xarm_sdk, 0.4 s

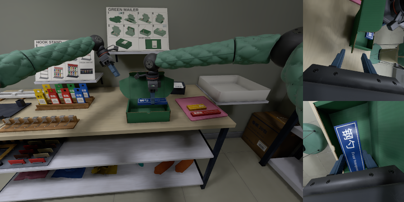R 782 -63 117, 0 0 -100, 100 -1 0, 54. L 916 146 228, -25 -50 -83, -96 1 28, 50. Base. Head -5 29. Camera 155 -7 458, 87 -7 -49, -8 -100 0
right.set_servo_cartesian([782.1, -63.2, 117.4, 179.9, 0.1, 89.2])
right.set_gripper_position(415)
left.set_servo_cartesian([916.3, 145.8, 227.8, 161.5, -29.0, -81.4])
left.set_gripper_position(387)
base.move(0.0, 0.0, 0.0)
head.move(-4.7, 28.6)

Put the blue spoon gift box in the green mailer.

right.set_servo_cartesian([782.5, -36.5, 117.1, 180.0, 0.3, 89.2])
right.set_gripper_position(395)
left.set_servo_cartesian([916.1, 145.9, 227.7, 161.5, -29.1, -81.4])
